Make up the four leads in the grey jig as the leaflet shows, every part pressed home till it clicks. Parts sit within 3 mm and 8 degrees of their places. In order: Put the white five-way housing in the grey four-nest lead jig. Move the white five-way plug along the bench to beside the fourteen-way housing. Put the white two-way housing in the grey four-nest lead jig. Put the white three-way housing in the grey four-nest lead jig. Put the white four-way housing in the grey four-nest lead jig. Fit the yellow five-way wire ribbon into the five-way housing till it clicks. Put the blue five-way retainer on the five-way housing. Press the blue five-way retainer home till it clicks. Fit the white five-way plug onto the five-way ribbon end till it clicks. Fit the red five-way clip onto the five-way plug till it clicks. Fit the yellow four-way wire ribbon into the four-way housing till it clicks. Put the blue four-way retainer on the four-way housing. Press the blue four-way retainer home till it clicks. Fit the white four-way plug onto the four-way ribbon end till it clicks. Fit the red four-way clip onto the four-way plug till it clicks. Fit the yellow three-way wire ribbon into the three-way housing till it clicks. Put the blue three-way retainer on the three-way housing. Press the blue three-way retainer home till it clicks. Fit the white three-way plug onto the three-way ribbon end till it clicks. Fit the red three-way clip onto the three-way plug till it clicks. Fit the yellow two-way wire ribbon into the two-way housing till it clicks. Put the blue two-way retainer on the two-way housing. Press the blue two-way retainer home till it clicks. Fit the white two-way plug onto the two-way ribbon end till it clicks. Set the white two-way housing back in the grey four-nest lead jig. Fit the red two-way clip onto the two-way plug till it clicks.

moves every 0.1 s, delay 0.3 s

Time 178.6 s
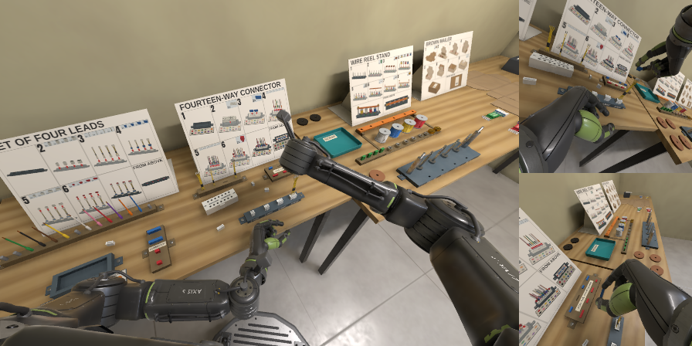C550 R528616362472581551589503545010t515528624i515563626m506544567r490542560l478541554e585591290 L515644320578538550553501415007t515469624i515437625m507456574r490460566l478461559e417623268 E506549

R503541475e509519480
R497547493499500501500t500506499i501495499e499518486
R492542507t500505499e491514494
R491531514m500499501e487509501
R491521515l501499501
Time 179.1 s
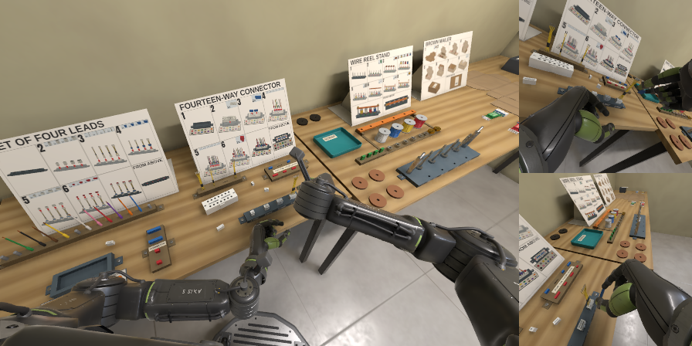C550 R532629346471581550589504545010t516528624i515563626m506544567r490542560l478541554e593598281 L515644320578538550553501415007t515469624i515437625m507456574r490460566l478461559e417623269 E506549

R493513512r500499501
R496505506
hold
R500499499
hold
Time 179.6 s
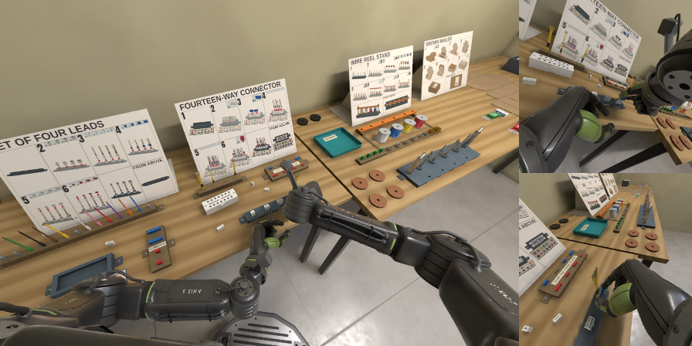C550 R528643352471582550589505545010t516528624i516563626m506544568r490541560l479540555e587603280 L515644320578537550553501415007t515469624i515437625m507456574r490460566l478461559e417623269 E506549

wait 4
R500500500499500502500
R500502501499500503500
R500502500499500502500
R500502499
R500502499
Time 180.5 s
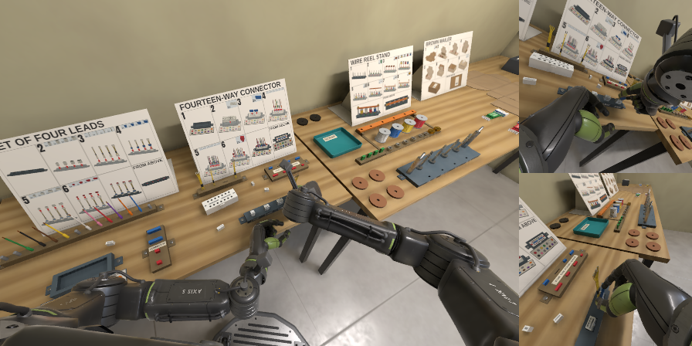C550 R528644353469582549589506545010t516528624i516563626m506544568r490541561l479540555e587603280 L515644320578538550553501415007t515469624i515437625m507456574r490460566l478461559e417623269 E506549

R500502499
R500502499
R500502499
hold
hold
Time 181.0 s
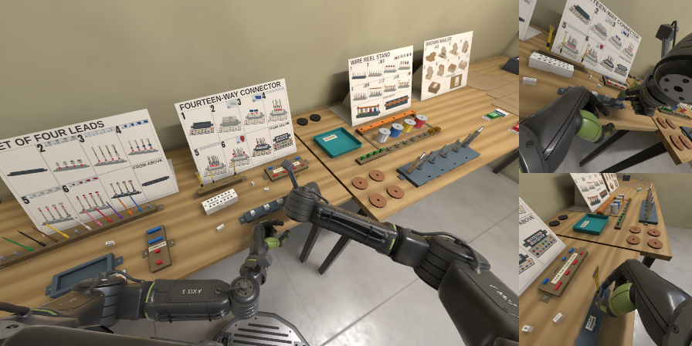C550 R528645353468581548589508545010t516528624i516563626m506544568r490541561l479540555e587604280 L515644320578538550553501415007t515469624i515437625m507456574r490460566l478461559e417623269 E506549

hold
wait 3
Rt500503499i500498499
Rt500499500i500499500
Rt500498500i500502500
Rt500496500i500504500
